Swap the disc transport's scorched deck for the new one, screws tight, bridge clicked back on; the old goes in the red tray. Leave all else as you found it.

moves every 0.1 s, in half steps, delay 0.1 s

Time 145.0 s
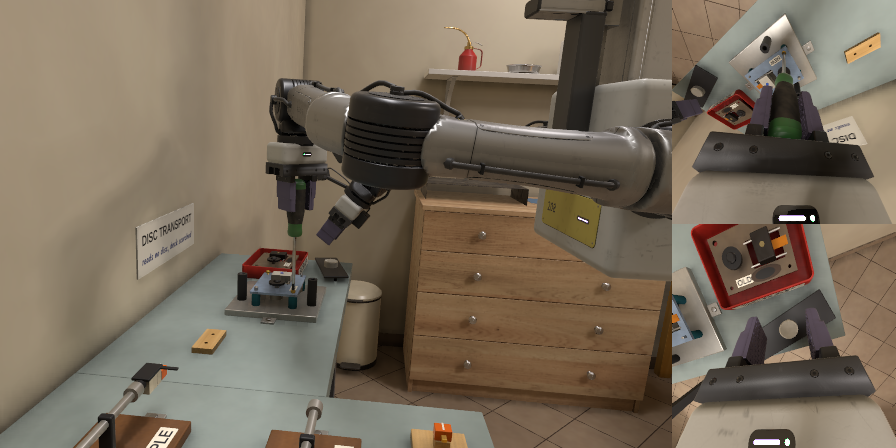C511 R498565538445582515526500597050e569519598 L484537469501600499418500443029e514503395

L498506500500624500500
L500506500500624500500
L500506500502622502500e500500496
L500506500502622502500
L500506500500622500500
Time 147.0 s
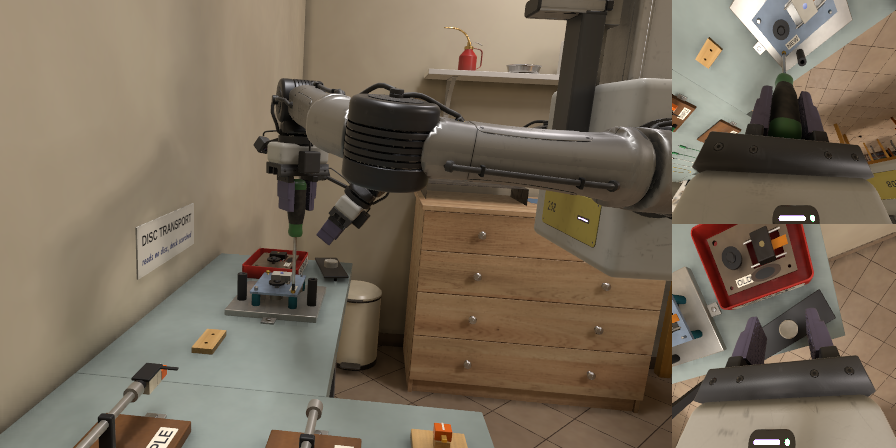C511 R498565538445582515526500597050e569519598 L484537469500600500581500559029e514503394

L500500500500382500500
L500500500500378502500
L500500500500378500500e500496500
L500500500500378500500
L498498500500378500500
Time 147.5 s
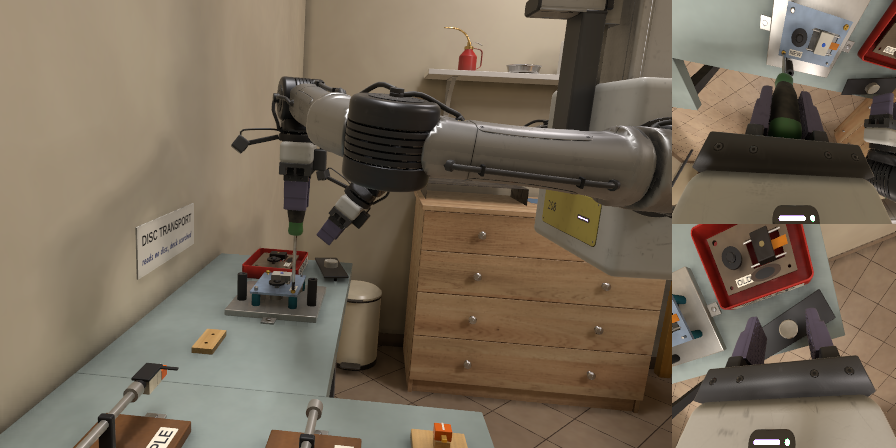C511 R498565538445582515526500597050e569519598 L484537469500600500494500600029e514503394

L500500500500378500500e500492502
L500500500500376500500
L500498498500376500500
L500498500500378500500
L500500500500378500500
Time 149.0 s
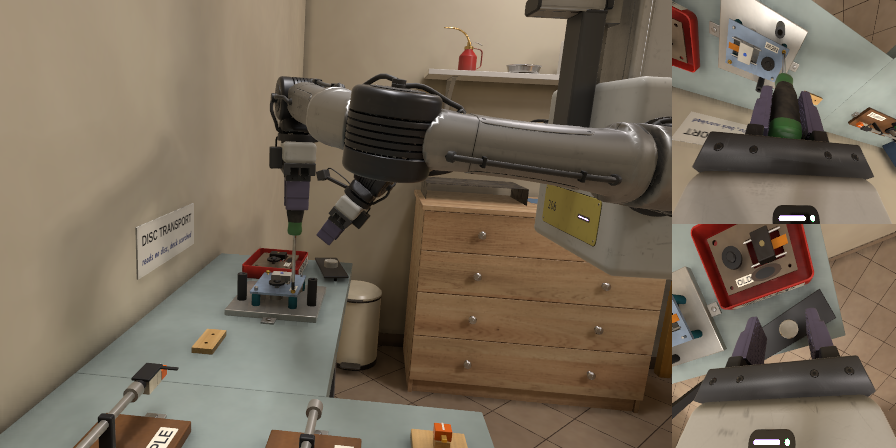C511 R498565537445582515526500597050e569519598 L484537469501600500527500404029e515501394

L500506500500450500500
L500508500500488500500
L500508500500546500500
L500506500500594502500
L500506500500616502500
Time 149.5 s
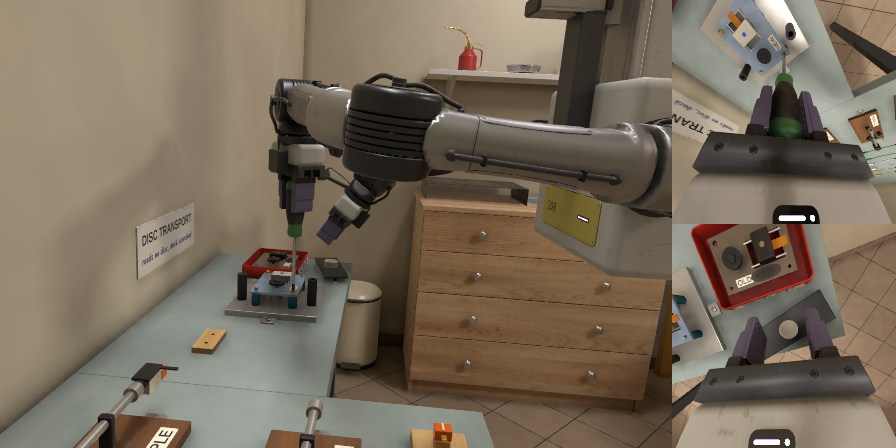C511 R498565538445582515526500597050e569519598 L484538469501600500552500415029e515501394

L500506500500622500500e500504500
L498506500500624500500
L500506500500624500500
L500506500500622502500e500500500
L500506500500622502500
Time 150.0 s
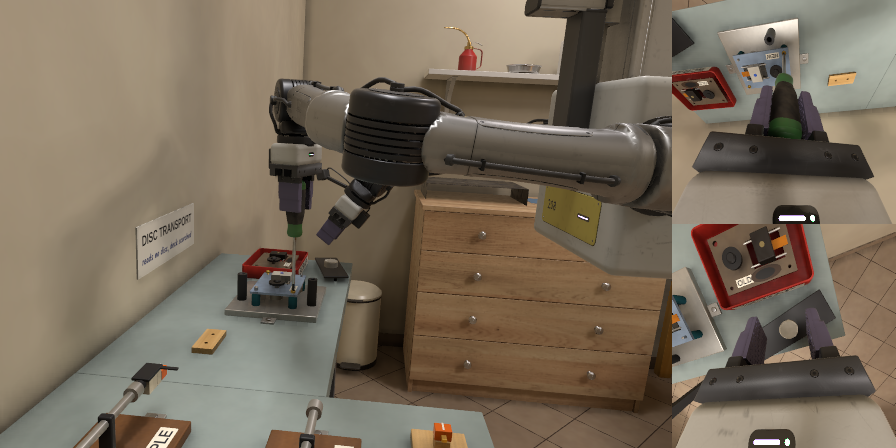C511 R498565538445582515526500597050e569519598 L484538469501600500450500413029e514502394

L500506500500622500500
L500506500500624500500
L500506500500624500500e500502500
L500506500502622500500
L500506500502622500500
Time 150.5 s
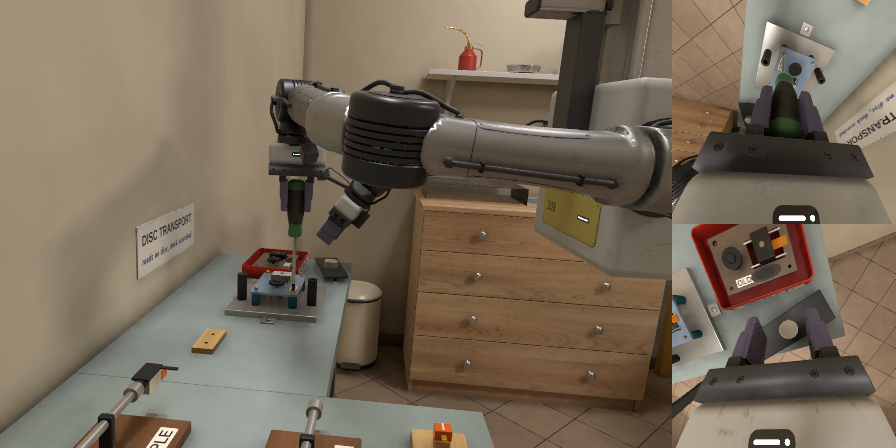C511 R498565538445582515526500597050e569519598 L484538469501600499400501505029e514502395

L500506500502624502500e500502496
L500508500500624502500
L500508500500624502500
L500508500500622502500
L500508500502622500500e500504496
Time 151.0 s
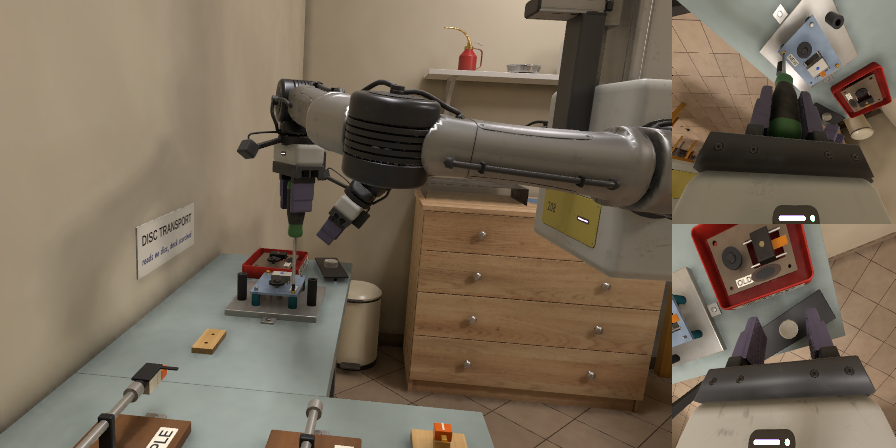C511 R498565538445582515526500597050e569519598 L484538469500600499459501591029e514503394

L500508500502622500500e500500496
L500508500502624500500
L502508500500624502500
L502508500500614502500
L500508500500574500500
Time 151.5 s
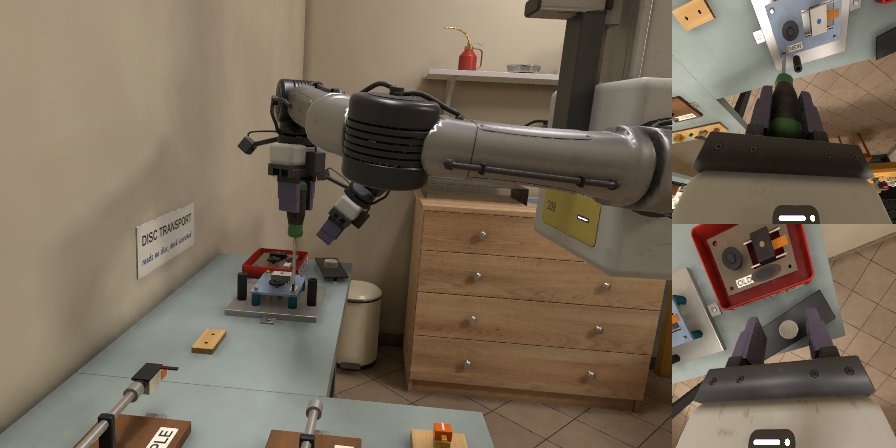C511 R498565538445582515526500597050e569519598 L484538469500600500563500578029e514503394

hold
hold
hold
L500500500500496500500
L500496500500484500500
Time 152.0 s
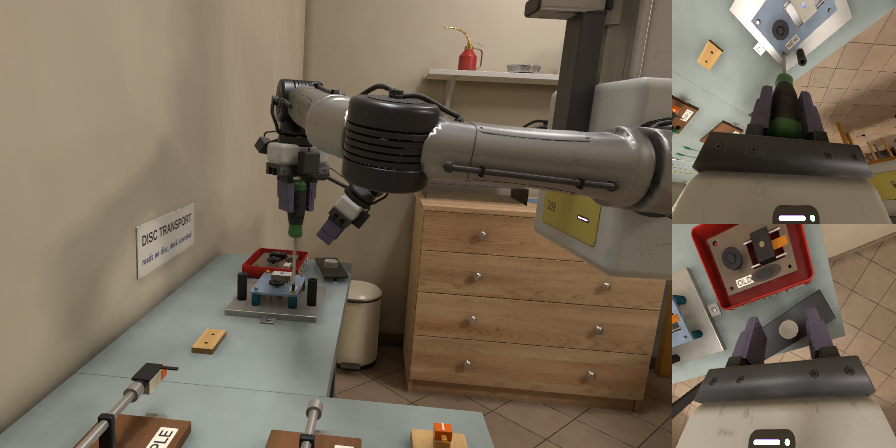C511 R498565538445582515526500597050e569519598 L484538469500600500584500554029e514504394

L500494500500444500500e502490496
L500494500500402500500
L500498500500382500500
L500500500500378500500
L500500500500378500500e500494500
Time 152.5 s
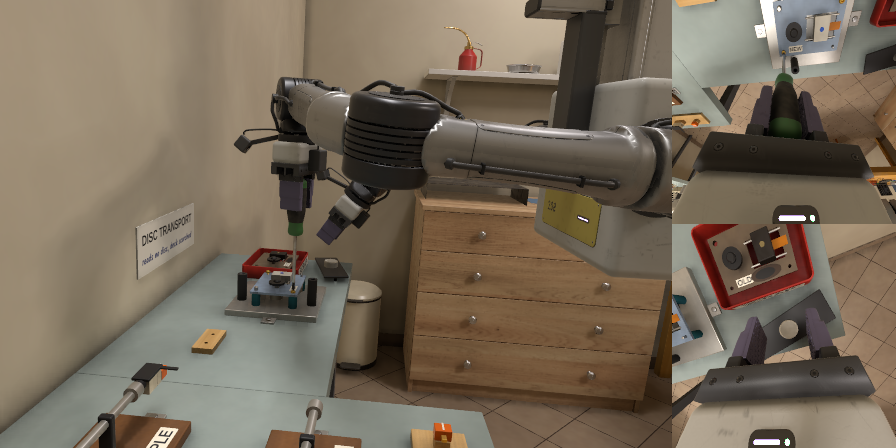C511 R498565538445582515526500597050e569519598 L484537469500600500527500596029e514503394

L500500500500376500500
L498498500498376500500
L500500500498378500500e500494504
L500500500500378500500
L500500500500376500500
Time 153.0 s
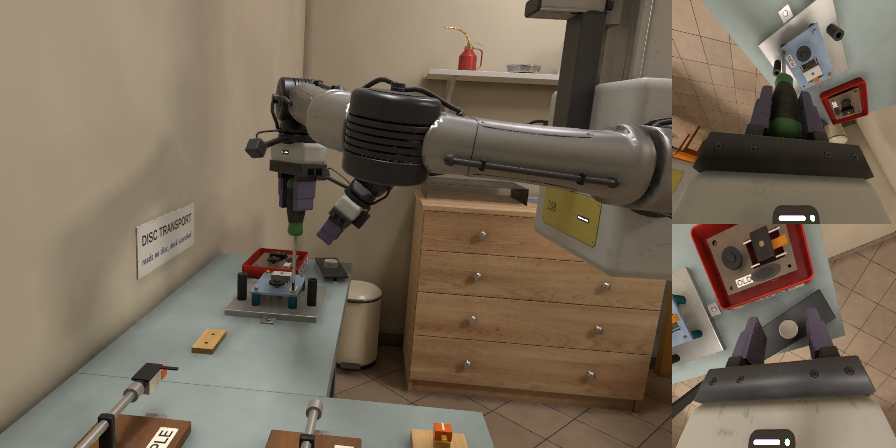C511 R498565538445582515526500597050e569519598 L484537469500600499426500567029e514502395

L500498500500376500500
L500500500500378500500e500492500
L500500500500378500500
L500498498500376500500
L500500500500376500500
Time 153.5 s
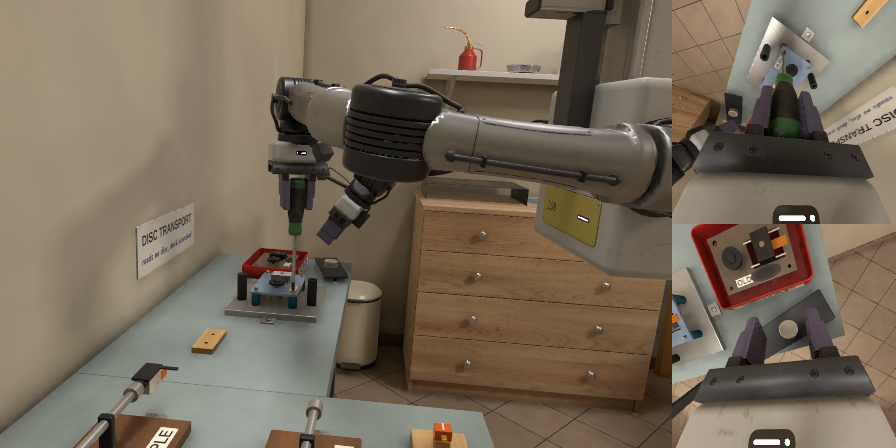C511 R498565538445582515526500597050e569519598 L484537469500600500407500462029e515501394

L500500500500376500500e500496500
L500500500500378500500
L498498498500378500500
L500500500500376500500e500494500
L500500500500380500500
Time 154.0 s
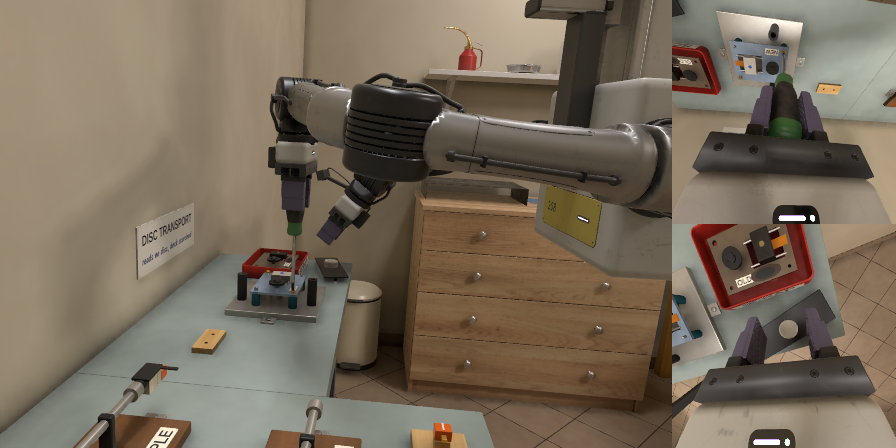C511 R498565538445582515526500597050e569519598 L484537469500600500494500400029e515501394

L500502500500394500500
L500504500500414500500
L500508500500448500500
L500510500500488500500
L500508500500546500500e500498500
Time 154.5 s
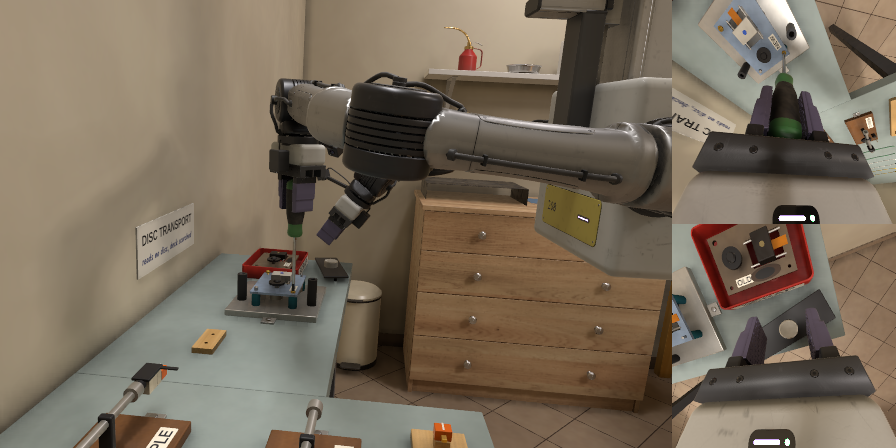C511 R498565538445582515526500597050e569519598 L484538469501600500563500422029e515500394

L500508500500594502500
L500508500500618502500
L500508500500622500500
L500508500500622500500e500504500
L500508500500624500500e500504500
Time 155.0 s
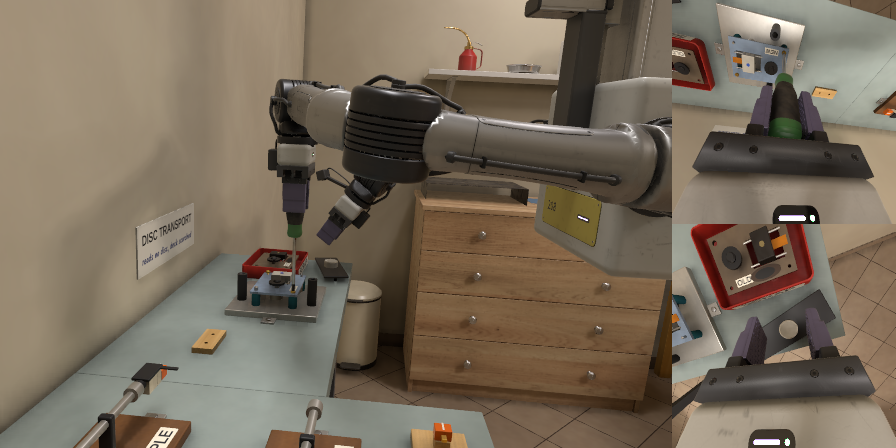C511 R498565538445582515526500597050e569519598 L484538469501600500481500402029e515501394

L500508500500624502500e500502500
L500508500500624502500e500508498
L500508500500624502500e500504498
L500508500500622500500
L500508500500622500500
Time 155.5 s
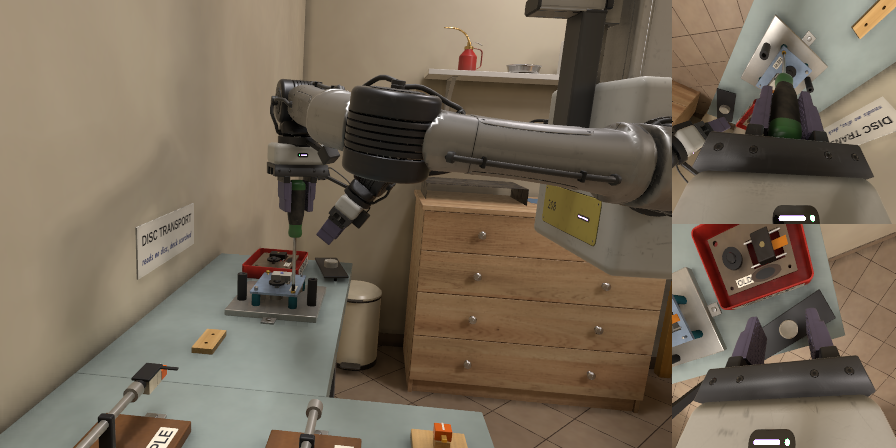C511 R498565538445582515526500597050e569519598 L484538469501600499404500473029e514501394

L500508500500624502500
L500508500500624502500e500504498
L500508500502624500500e500500498
L500508500502622500500
L500508500502624502500
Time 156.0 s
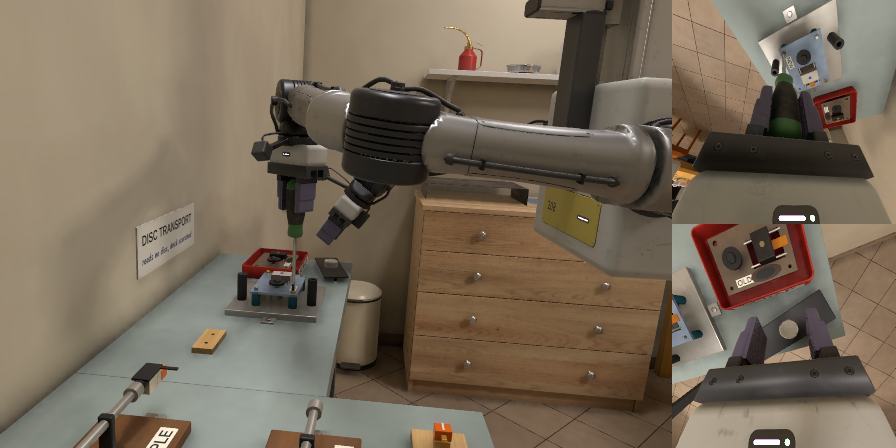C511 R498565538445582515526500597050e569519598 L484538469501600500432501573029e514502394

L502508500500624502500
L500508500500624502500e500506496
L500508500500622500500e500502498
L500508500502622500500e500504496
L500508500502624500500e500504498
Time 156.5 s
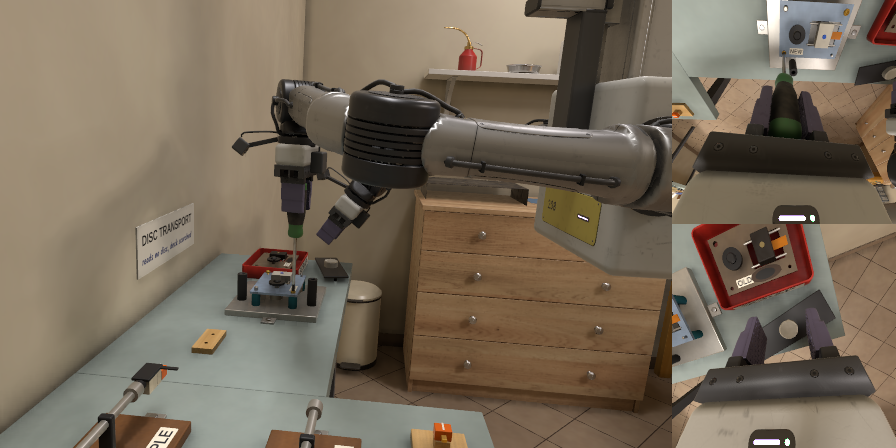C511 R498565538445582515526500597050e569519598 L484538469500600500534500594029e514503394

L500508500502616502500
L500508500500574502500
L500508500500530502500
hold
hold
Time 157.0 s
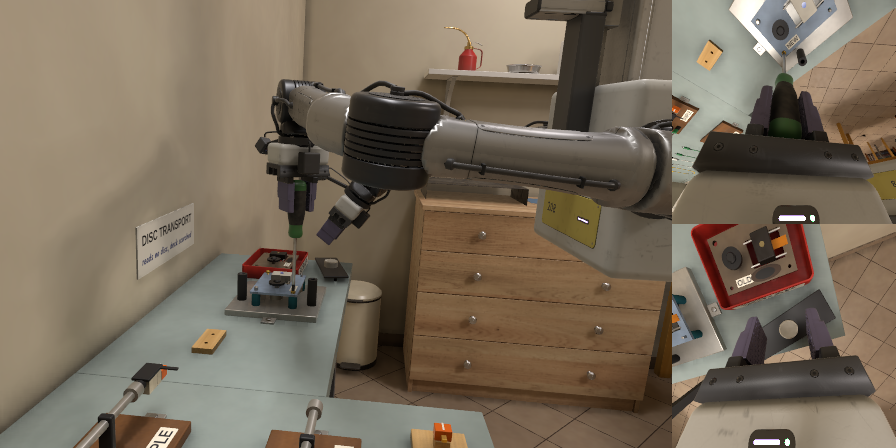C511 R498565538445582515526500597050e569519598 L484538469500600500584500554029e514503394

L500502500500496500500
L500496500500482500500
L500494500500442500500
L500496500500402500500
L500498500500382500500e500490500
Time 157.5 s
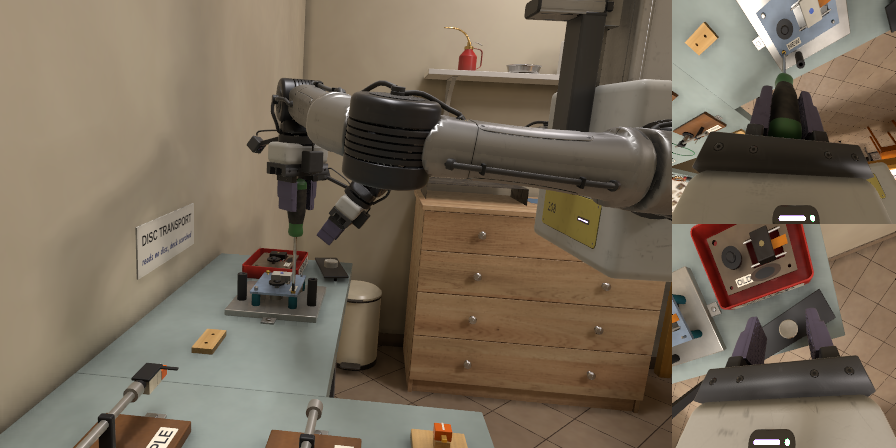C511 R498565538445582515526500597050e569519598 L484537469500600500566500576029e514503394

L500500500500378500500
L498498500500378502500
L500500500500378500500
L500500502500376500500e500496502
L500500500500376500500
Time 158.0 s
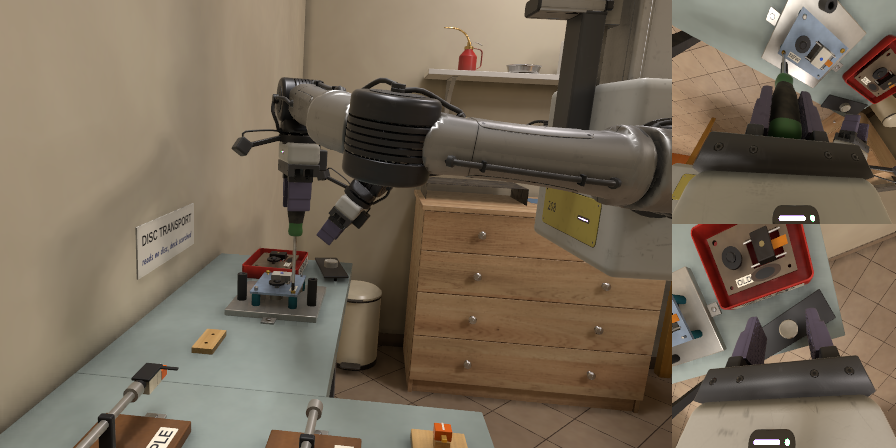C511 R498565538445582515526500597050e569519598 L484537469500600500462500592029e514502394

L498498500500378500500
L500500500500378500500e500494502
L500500500500376500500
L500500500500376500500
L500500498500376498500
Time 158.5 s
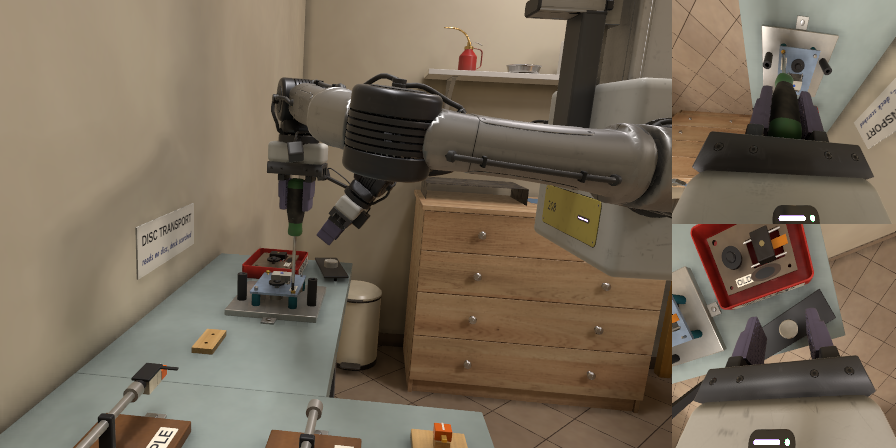C511 R498565538445582515526500597050e569519598 L484537469500600500400500505029e515501394

L500500500500384498500e500492502
L500502500500420500500
L500504500500458500500
L500508500500484500500
L500508500500502500500
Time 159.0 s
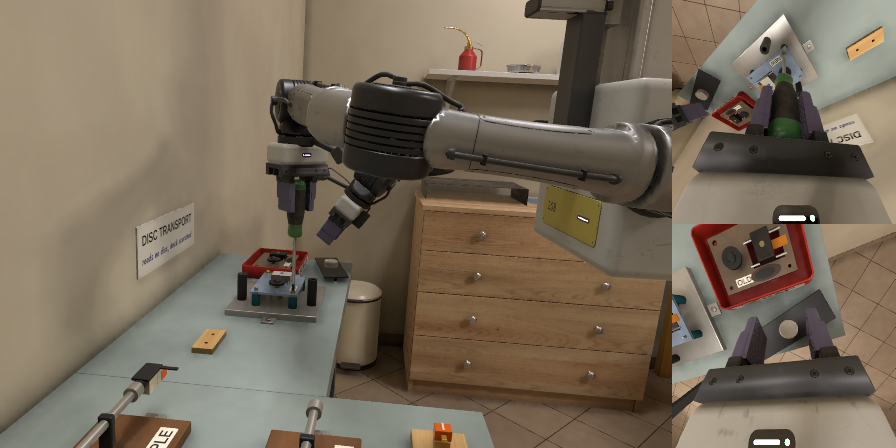C511 R498565538445582515526500597050e569519598 L484538469501600500422500437029e515500394

L500508500500544500500
L500508500500586500500
L500508500500608502500
L500508500500612502500e500504498
L500508500500612500500e500502500
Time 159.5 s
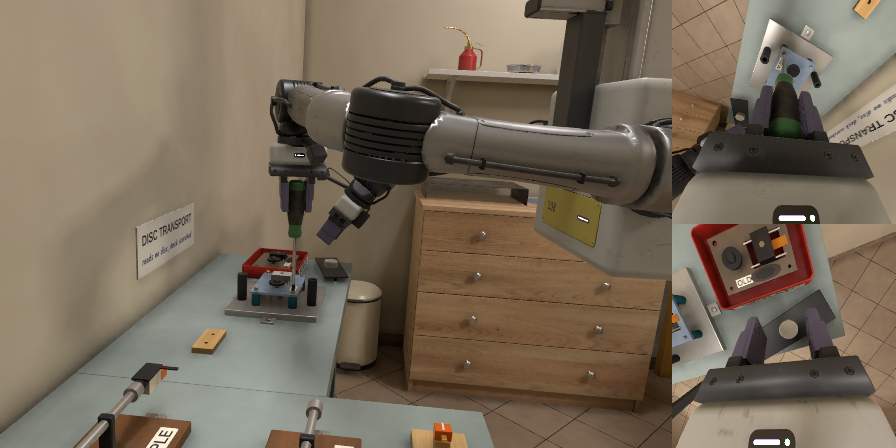C511 R498565538445582515526500597050e569519598 L484538469500600499400500492029e514502394

L500508500500614500500e500506498
L500508500500614502500e500506498
L500508500502612502500e500502496
L500508500502612500500
L500508500500614502500
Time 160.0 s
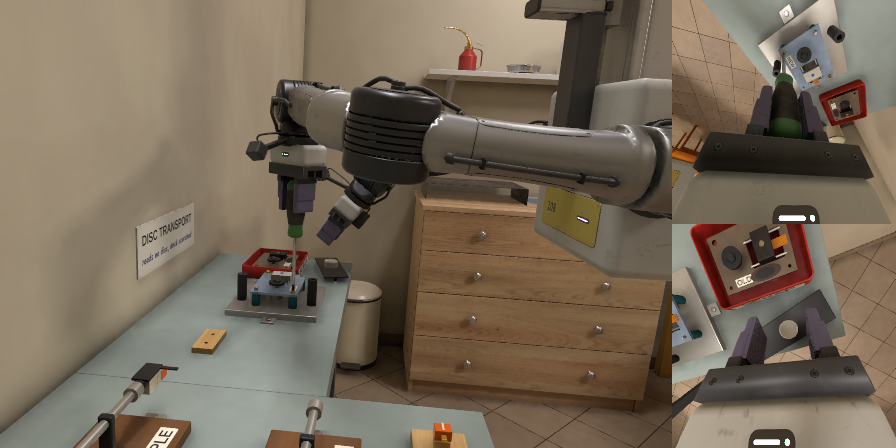C511 R498565537445582515526500597050e569519598 L484538469500600500439500580029e514502394

L500508500500614502500
L500508500500614502500
L500508500502616500500e500504496
L500508500502608500500e500502496
L500508500502572502500e500500496
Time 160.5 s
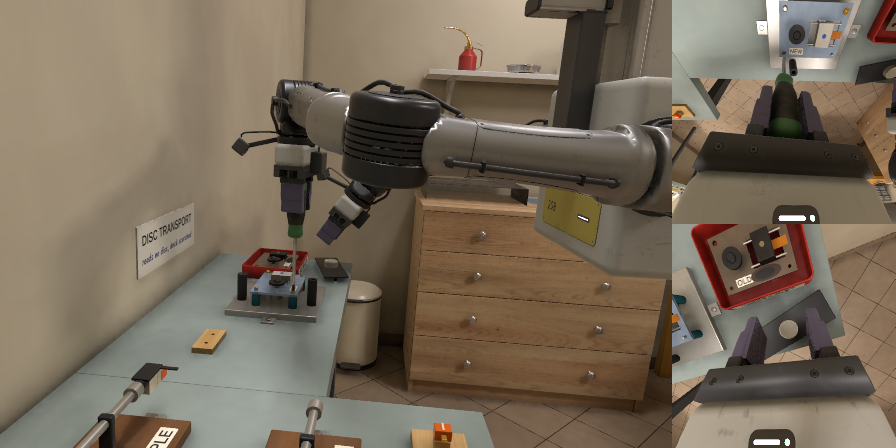C511 R498565538445582515526500597050e569519598 L484538469500600500534500594029e514503394

L500508500500532502500e500506498
Le500508498
L502508500
hold
L500508500500504500500
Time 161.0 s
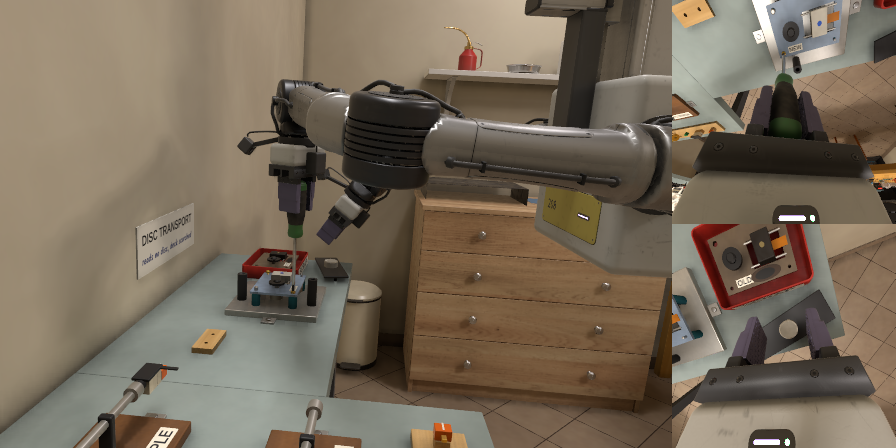C511 R498565538445582515526500597050e569518598 L484538469500600500551500586029e514503394

L500506500500494500500
L502504500500484500500
L502498500500486500500
L500492500500492500500
L500488500500486500500
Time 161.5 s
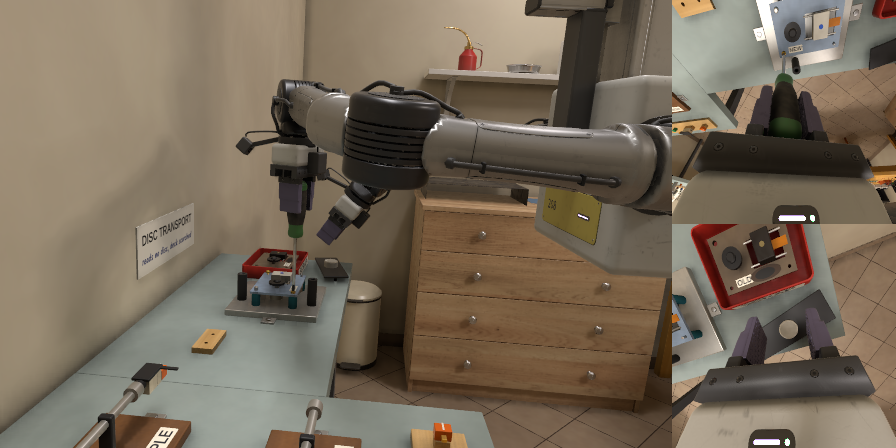C511 R498565538445582515526500597050e569519598 L484538469499600500544500590029e514503394

L500488500500472500500
L500486500500446500500e502488498
L500482500500422500500e502482500
L498480502500406500500e502480504
L496482506502396500500
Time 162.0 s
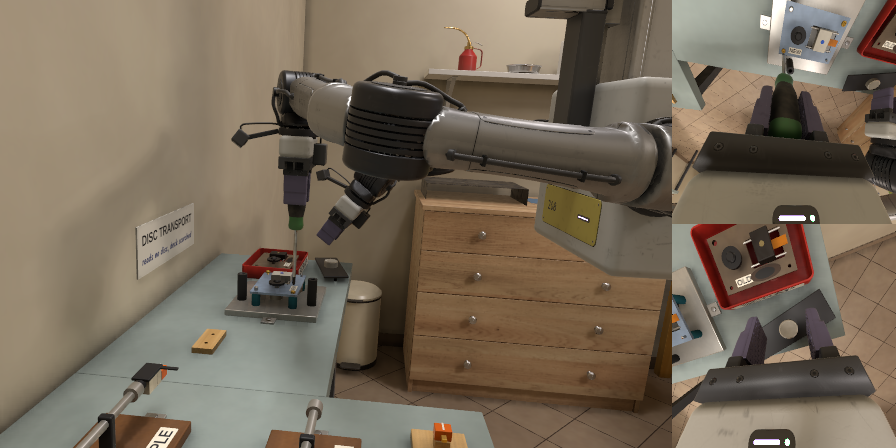C511 R498565538445582515526500597050e569519598 L484534469499600500499500600029e515500394

L493486512502392500500
L491492518502390498500
L489496521500390498500e501494524
L489498521500392500500e501492524
L487498521500392500500e501492526
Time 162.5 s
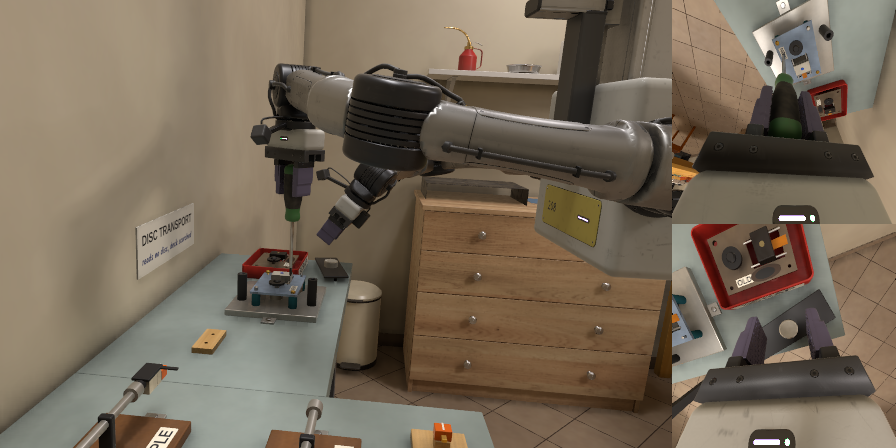C511 R498565538445582515526500597050e569519598 L482531473500600501416499555029e515498398

L487500523500390500500e503492526
L489498523502390500500e501492528
L489498523502392500500e503496524
L487498521500392500500e503494530
L487498521500390500500e503490532
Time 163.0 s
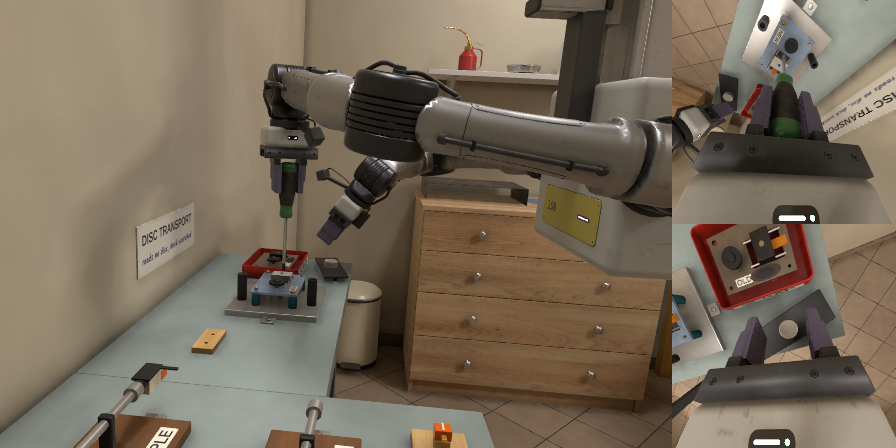C511 R498565538445582515526500597050e569519598 L479531479499600501408500460029e515496405

L487498521502390500500
L489498521502392500500
L489498521500392500500
L489498523500390500500
L487498523502390500500e507490532
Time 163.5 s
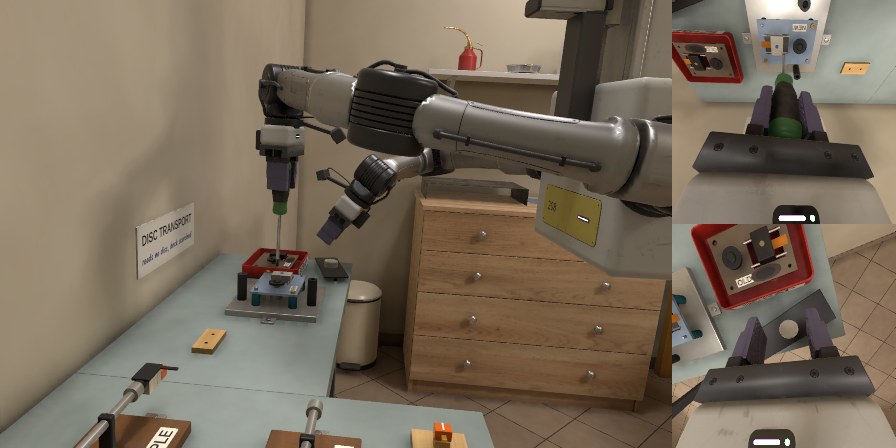C511 R498565537445582515526500597050e569519598 L476531484499600500484500401029e516495413

L489498523502390500500
L487496521500392500500
L489496523502392498500
L489498523502392500500
L489498521500392500500e512494538
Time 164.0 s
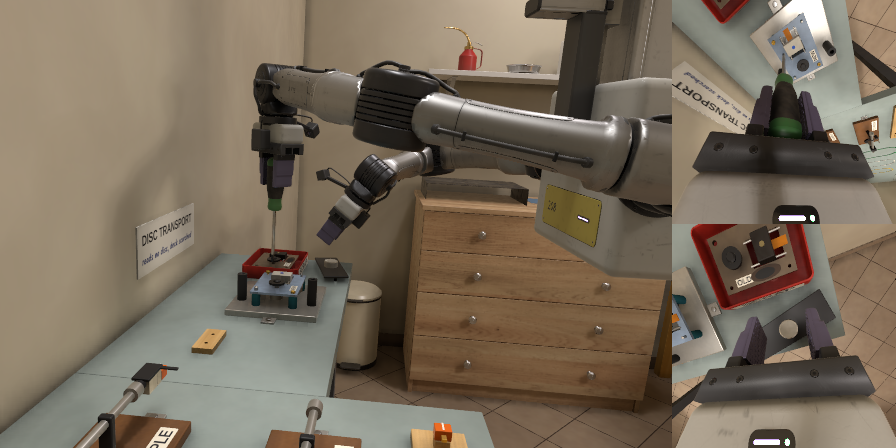C511 R498565538445582515526500597050e569519598 L472530490500600501574501433029e519494423

L489500521500396500500e514494537
L489502519500404500500e514498537
L491512514500424500500e509506530
L494516510500448500500
L496516506502474500500
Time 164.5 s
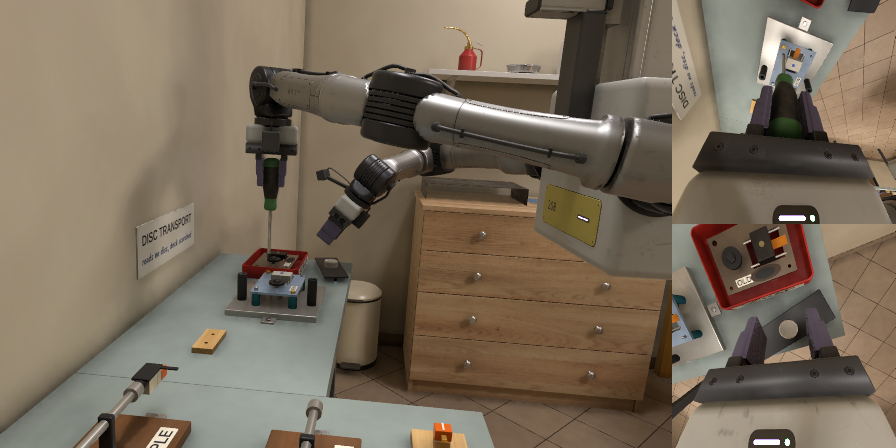C511 R498565538445582515526500597050e569519598 L470531495500600500600500509029e522494432

L498512500500490500500
L500506498500498500500
hold
hold
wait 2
L500504502500548500500
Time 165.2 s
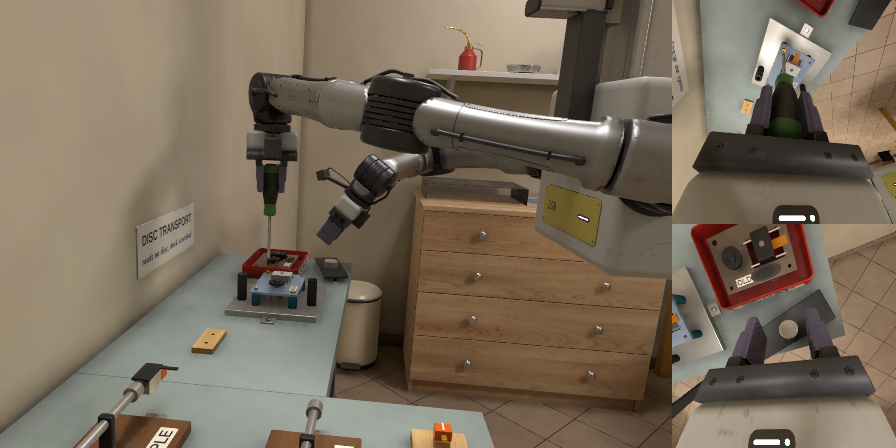C511 R498565538445582515526500597050e569519598 L470534495500600501599500516029e522496433

L500508502500596500500
L500510502500616500500
L500510500500610500500e500502500
L500510500500570500500
L500508500500526500500
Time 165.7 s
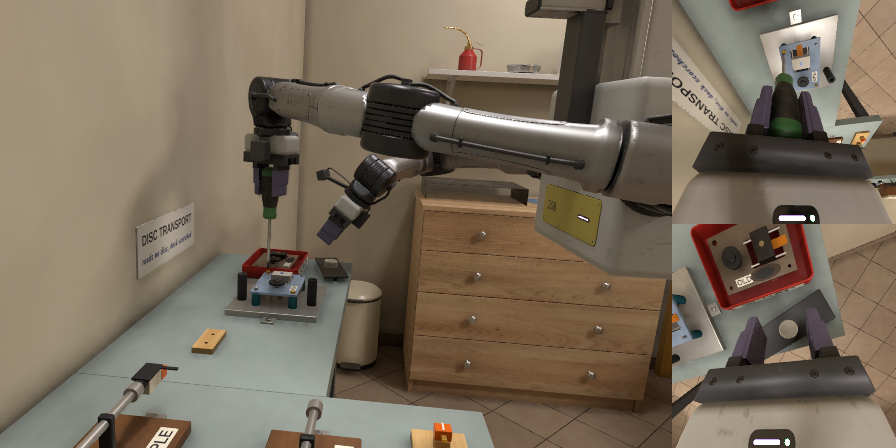C511 R498565538445582515526500597050e569519598 L470536496500600501584500445029e522497433

L500508500
L500506500500508500500
L500504500500548500500
L500504500500590500500
L500504500500612500500
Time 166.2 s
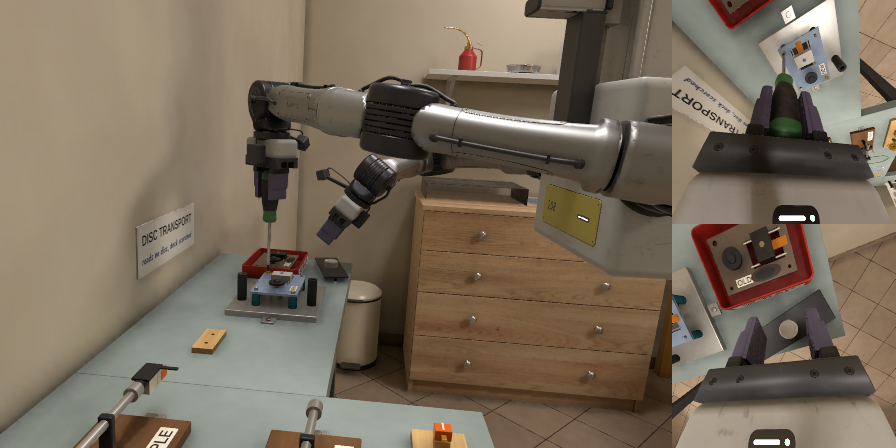C511 R498565538445582515526500597050e569519598 L470537496501600500567500426029e522498433

L500504500500618500500
L498504500500618500500e502500504
L498504502500618500500
L500504502500618500500
L500504502500618500500
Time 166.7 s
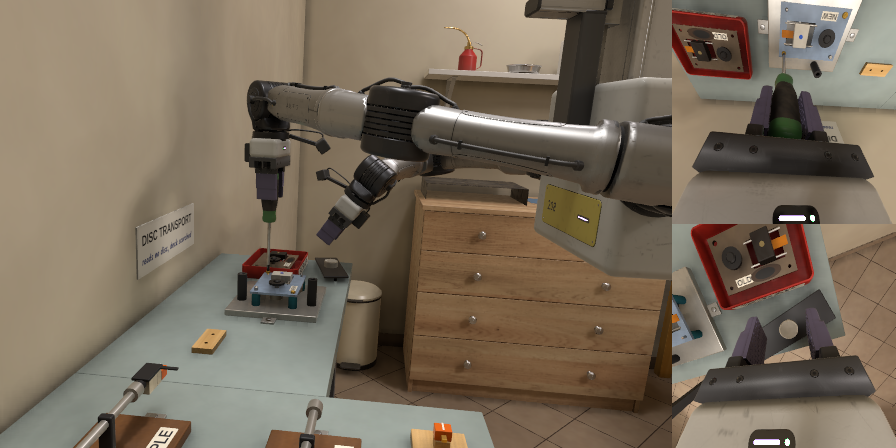C511 R498565538445582515526500597050e569519598 L469537496501600500470500405029e522498434

L500504502502618500500e500500498
L500504502502618500500
L500504502502618500500
L500504502500618500500
L502504502500618500500e498500498
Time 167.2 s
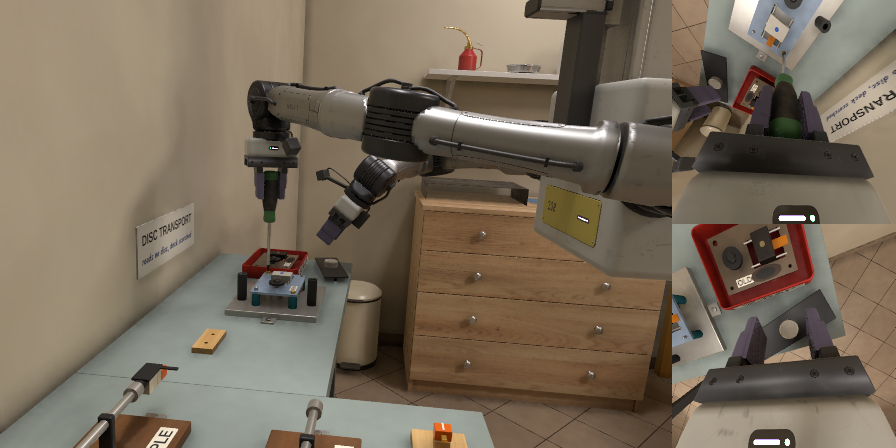C511 R498565537445582515526500597050e569519598 L469537496501600499402500480029e522499435

L502504502502620500500
L500504500502618500500
L500504500502618500500
L500504502500618500500e500502496
L502504502500618500500
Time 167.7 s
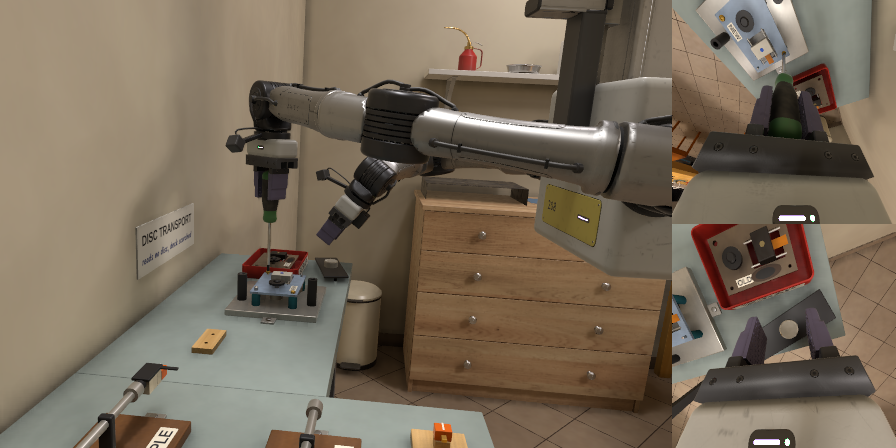C511 R498565538445582515526500597050e569519598 L470537496499600499436500577029e522499434

L502504502500618500500
L500504500502618500500e496500496
L500506500502618500500
L500506500500610500500
L502506500500570500500
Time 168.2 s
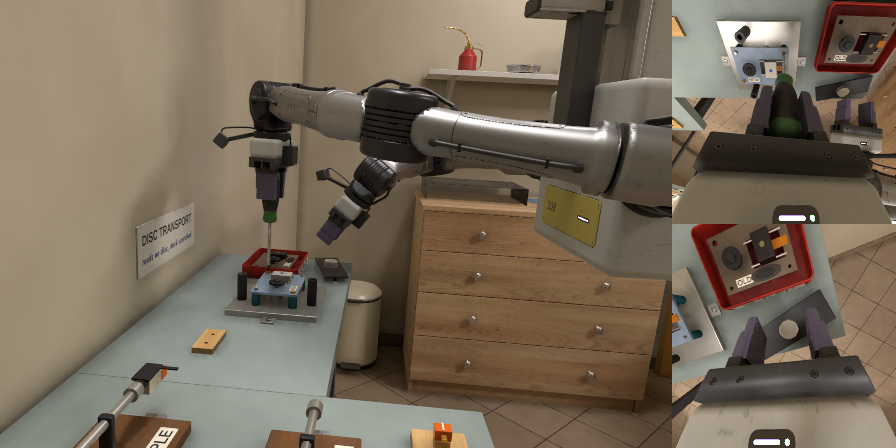C511 R498565538445582515526500597050e569519598 L470537496499600500537500593029e521499433

L500504500500526500500
hold
hold
L500498500500494500500
L500492500500480500500
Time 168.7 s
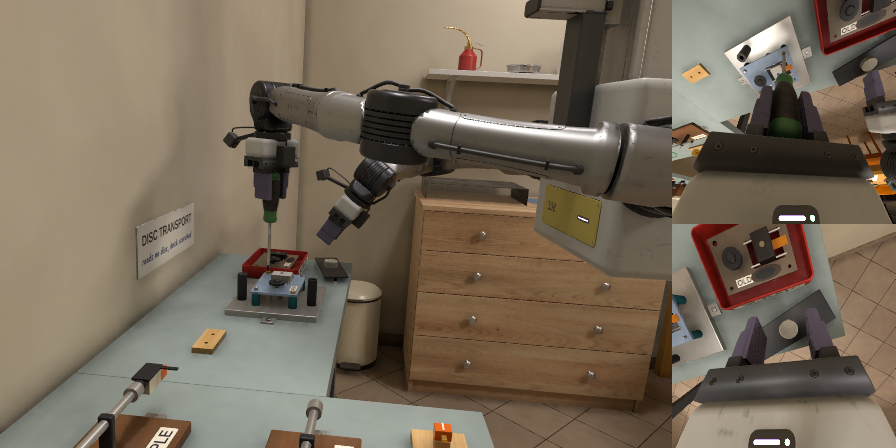C511 R498565538445582515526500597050e569519598 L470537496499600500564500577029e521500433

L500492500500440500500e502490502
L500496500500402500500e502490500
L500498500500382500500
L500500502500378500500
L500500502500378500500
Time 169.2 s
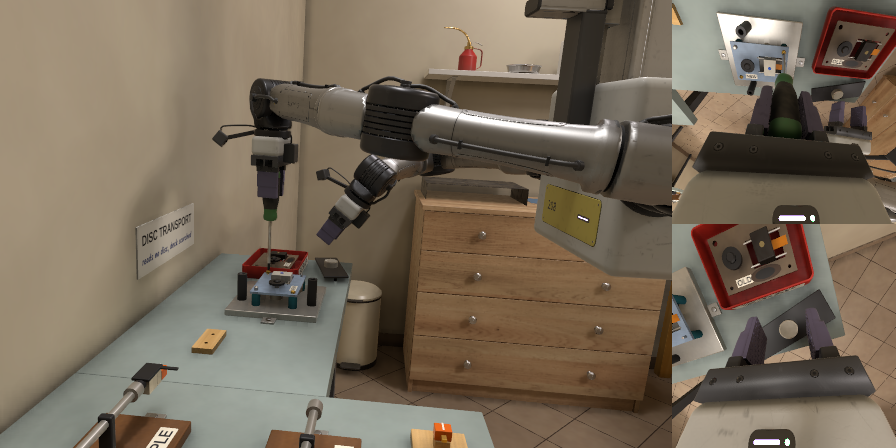C511 R498565538445582515526500597050e569519598 L470536496499600500507500600029e522498433

L500500500500378500500
L498500500500378500500e504494500
L498500500500376500500
L500498500500376500500
L500500500500378500500
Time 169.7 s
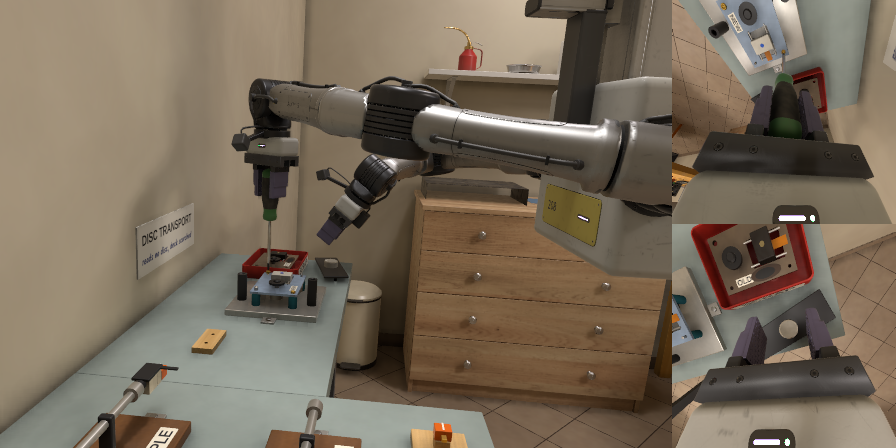C511 R498565538445582515526500597050e569519598 L469536496500600499413500550029e522498434

L500500498500378500500
L500500500500378500500e500496504
L500500500500376500500
L500498500500376500500
L500498498500378500500e498498498
